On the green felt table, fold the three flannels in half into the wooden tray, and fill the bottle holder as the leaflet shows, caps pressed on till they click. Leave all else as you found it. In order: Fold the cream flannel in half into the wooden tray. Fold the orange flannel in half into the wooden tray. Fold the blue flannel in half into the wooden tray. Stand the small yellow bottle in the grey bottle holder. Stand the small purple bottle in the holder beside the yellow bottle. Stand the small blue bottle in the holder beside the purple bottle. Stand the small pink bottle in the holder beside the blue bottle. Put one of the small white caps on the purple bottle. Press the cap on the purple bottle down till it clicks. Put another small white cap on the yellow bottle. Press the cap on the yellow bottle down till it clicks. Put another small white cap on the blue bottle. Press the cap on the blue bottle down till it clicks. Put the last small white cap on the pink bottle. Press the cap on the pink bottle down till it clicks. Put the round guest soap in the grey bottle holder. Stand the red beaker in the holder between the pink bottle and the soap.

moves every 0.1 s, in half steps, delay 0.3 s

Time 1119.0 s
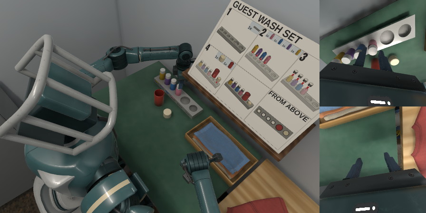C554 R541706316514599510561500421064e540650235 L534710439500600500504500400035e459660431

L500500500500500500489
hold
L500500500500498500480
hold
L500500500500500500485
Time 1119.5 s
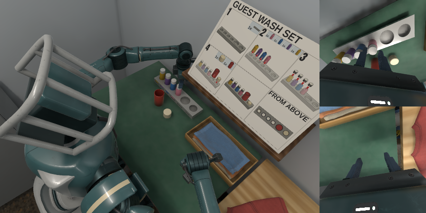C554 R541706316514599510561500421064e540650235 L534709439500600500504500400024e459660431

hold
L500502500
L500504500
L500506500
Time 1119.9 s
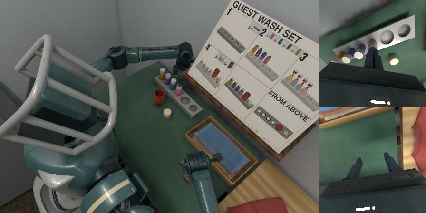C554 R541706316514599510561500421064e540650235 L534709439500600500504500400000e459660431

L500506500
L500504500
hold
L500502500
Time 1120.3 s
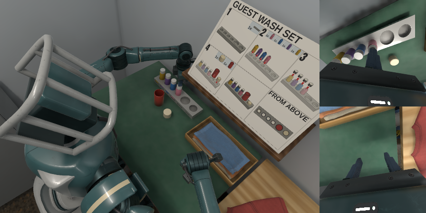C554 R541706316514599510561500421064e540650235 L534710439500600500504500400000e459660431

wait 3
L500506500
L500512500
L500518500
L500524500
L500528500
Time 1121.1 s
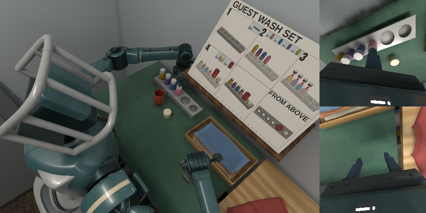C554 R541706316514599510561500421064e540650235 L534711439500600500504500400000e459660431

L500534500
L500538500
L500542500
L500546500
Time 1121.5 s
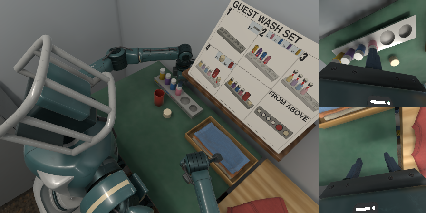C554 R541705316514598511561500421064e540650235 L534711439500600500504500400000e459661431

L500548500
hold
hold
L500550500
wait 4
L500538500
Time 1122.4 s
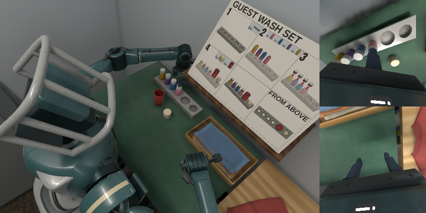C554 R541705315514598511561500421064e540650235 L534711439501600501504501400000e459661431

L500526500
L500514500
L500502500498500499510
L498486499501498498508
L495472497502496497511
L486472488504494493500
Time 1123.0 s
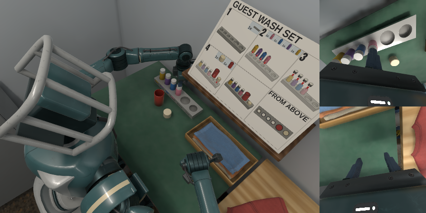C554 R541706316514599510561500421064e540651235 L534711439500600500504500400000e460661431

L477484480508490488508
L472494474508486484500
L473498472508484484506
L475500469508484484500
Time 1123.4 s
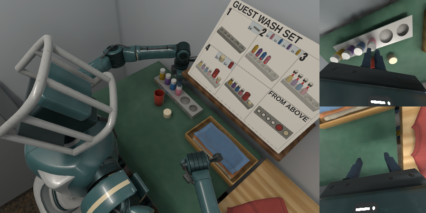C554 R541705316514599510561500421064e540650235 L532706437504600503508503400016e456660434

L479500467509484482507e465500520
L482500462508482481500
L486502460508480481507
L487504458509480479500
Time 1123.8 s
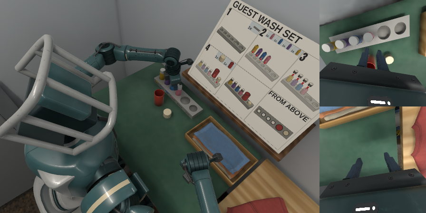C554 R541706316513599510561500421064e540650235 L526706430516598511520508402027e446662441

L487504458509480479506
L486506457506482480500
L484510458506482480506
L483514460506482477500
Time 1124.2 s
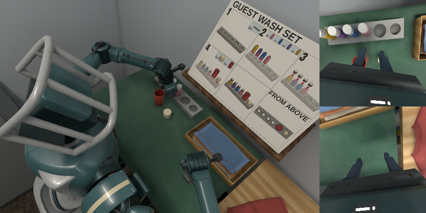C554 R541706316514599510561500421064e540651235 L523706421528594521536510407041e441662443

L485516461504484479506
L484520466503486481500
L487524470503488481503
L488528475503488485500
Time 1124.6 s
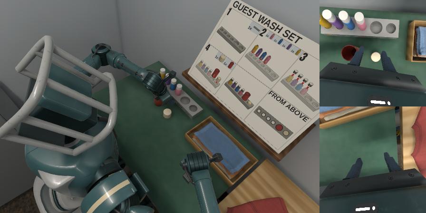C554 R541706316514599510561500421064e540651235 L519708412539587530549508413054e440666443

L491532482502490487500
L492540487501492488500
L492544490499492490500
L494528494500496493500
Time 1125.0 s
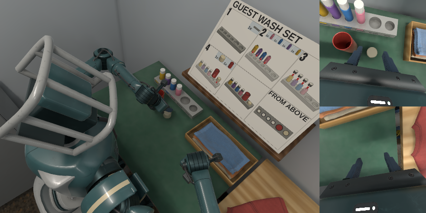C554 R541706316514599510561500421064e540651235 L517713406547581536558503419059e441671442

hold
L500500500
hold
hold
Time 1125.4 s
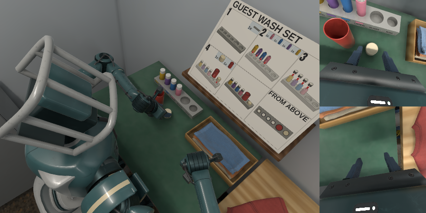C554 R541706316514599510561500421064e540651235 L515720404551577538561499421059e440677441

hold
L503506502
L507514507502500501497e501498498
L509518508e501500498
L511520509e501502498
L509522508
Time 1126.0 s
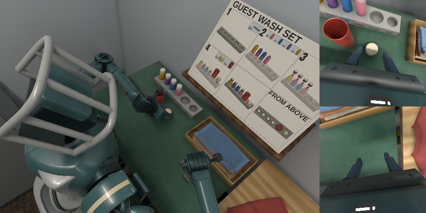C554 R541706316514599510561500421064e540651235 L516722405551577538561500421057e440677441

L511520509501500498500
L509518508
L507514507
L503508502
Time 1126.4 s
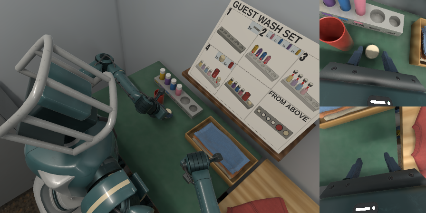C554 R541706316514599510561500421064e540650235 L518726407551577539561500421056e440678441

hold
hold
hold
L502500501500500500495
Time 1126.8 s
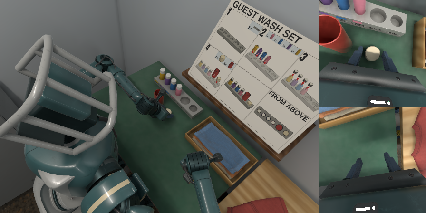C554 R541706316514599510561500421064e540650235 L519728407551577539561500421056e440679440

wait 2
L500498500500500500495
hold
L500500500500500500495
hold
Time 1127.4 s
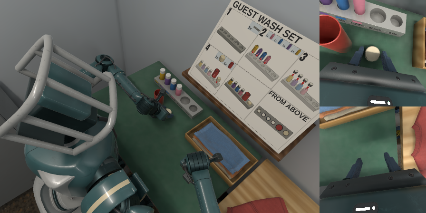C554 R541706316514599510561500421064e540650235 L519728407551577539561500421051e440679440

L500500500500500500495
hold
hold
hold
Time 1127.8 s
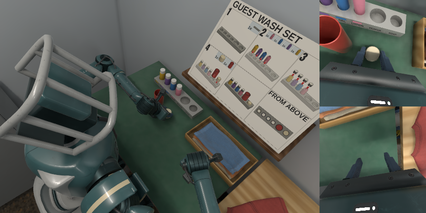C554 R541706316514599510561500421064e540650235 L519728407551577539561500421042e440679440

hold
L500492500
L501482498
L504476498
L507476497
L514476497
L523478498
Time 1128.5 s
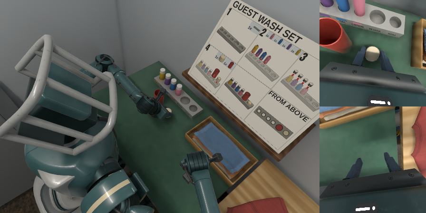C554 R541706316514599510561500421064e540650235 L519725407551577539561500421041e441678440

L535478497
L546480499
L552486501
L554494505e534488482
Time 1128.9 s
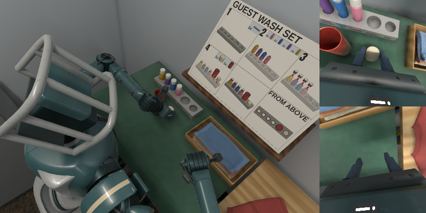C554 R541706316514599510561500421064e540650235 L522721407551577539561500421041e443676440

L554498509
L553500514
L549500516
L548500515
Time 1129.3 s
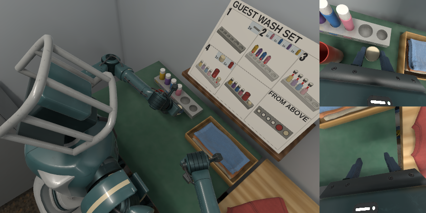C554 R541706316514599510561500421064e540650235 L535718408551577539561500421041e452674435

L541500515
L536500514
L530502513
L524504511
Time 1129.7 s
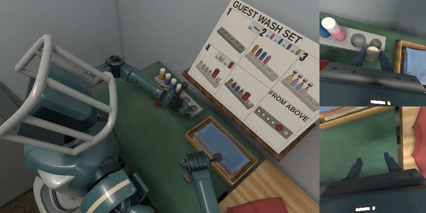C554 R541706316514599510561500421064e540650235 L546718411551577539561500421041e456674432

L519506511
L516506508
L510502507
hold
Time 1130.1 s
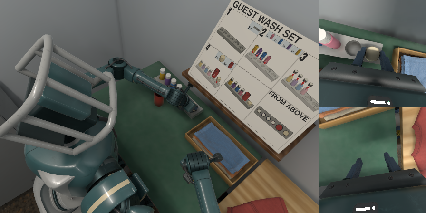C554 R541706316514599510561500421064e540650235 L552719414551577539561500421041e459674429

hold
hold
L500502500
hold
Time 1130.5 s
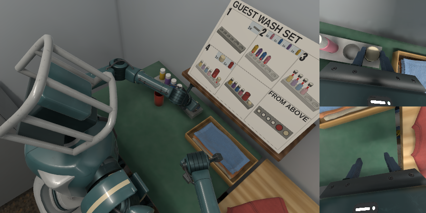C554 R541706316514599510561500421064e540650235 L553720415551577539561500421041e460674429

L498504499e502494501
L498504499
L499504502
L499508502
L500510500
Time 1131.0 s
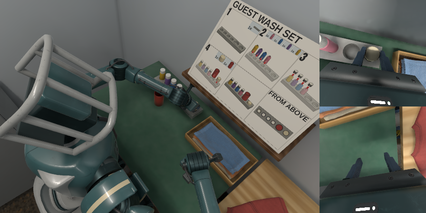C554 R541706316514599510561500421064e540651235 L553720415551576539561500421041e460674429

L500510500
L500510500
L500510500
L500510500
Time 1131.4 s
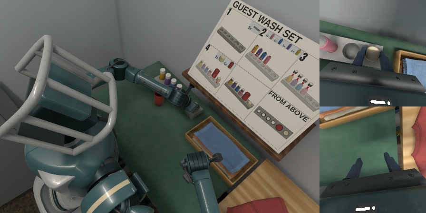C554 R541706316514599510561500421064e540651235 L553722415551576539561500421041e459675429

L500510500
L500510500
L500510500
L500508500
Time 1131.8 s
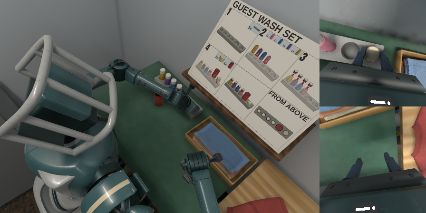C554 R541706316514599510561500421064e540651235 L553724415551576539561500421041e459676429

L500500500
hold
hold
hold
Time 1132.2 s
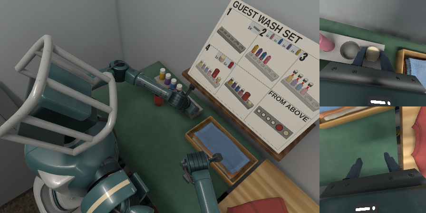C554 R541706316514599510561500421064e540651235 L553725415551576539561500421041e459676428

hold
hold
L500500500500500500513
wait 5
L495482497
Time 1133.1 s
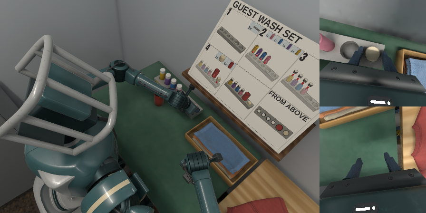C554 R541706316514599510561500421064e540651235 L553725415551576539561500421054e459676428

L488464492500500500503
L480464487500502500500
L472476484499506502500
L462482482499512502500
L453484481499516502504
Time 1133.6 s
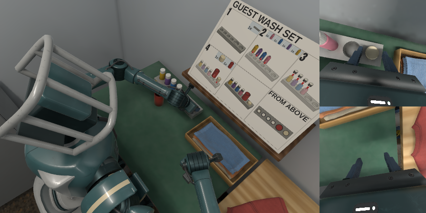C554 R541706316514599510561500421064e540651235 L551720413551576539561500420057e458674430

L453484483498518503500
L459486490498520503500e464482529
L462486496499522504500e462482528
L462486499498522506503
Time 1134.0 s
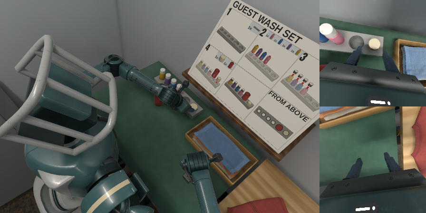C554 R541706316514599510561500421064e540651235 L542716409554578532551500414061e451673436

L463486502497524505500
L465486506498524506500
L465486510497524508500
L465488510497526508504
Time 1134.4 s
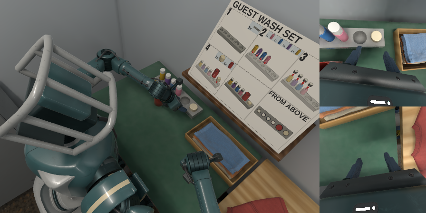C554 R541706316514599510561500421064e540651235 L534713409556580523538500408064e445671440

L465490513499526509500
L468492515499526509500
L470492516499526509500
L470492516499524509500
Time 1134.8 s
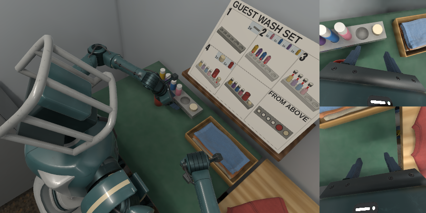C554 R541706316514599510561500421064e540651235 L525710411554583510517500402068e432667446

L473492516501524510500
L475494517501524510503
L475496517501522510500
L476496518501520510500
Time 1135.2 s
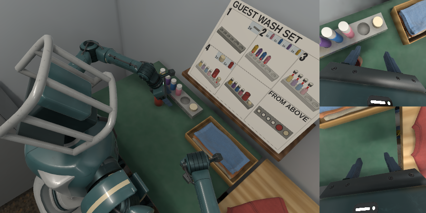C554 R541706316514599510561500421064e540651235 L520708414551586500501500400068e426665448

L478496519502520508500e486486503
L478498519502518508500
L481502518502518508500
L482502519502516508500
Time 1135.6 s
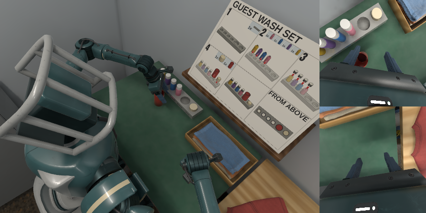C554 R541706316514599510561500421064e540651235 L514707418544590493484500401071e421664449

L484504521502514508500
L485508519503514507500
L487512520503514507500
L488512518503512507500
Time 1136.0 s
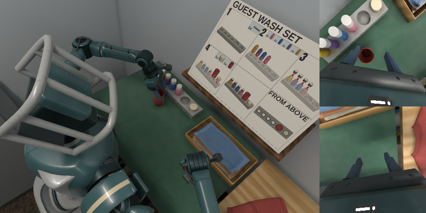C554 R541706316514599510561500421064e540651235 L510708422537592489472500404071e418662450

L492508512501508503500
hold
L499500502500500500500
hold
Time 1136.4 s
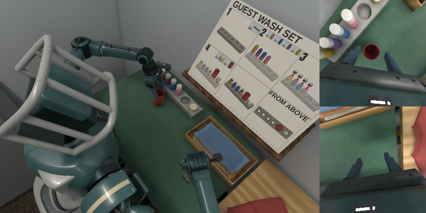C554 R541706316514599510561500421064e540651235 L507710426532594487463500407071e417662450

L500500500
L503508499
L506518499502500501500
L507528500
L507530500500498500496
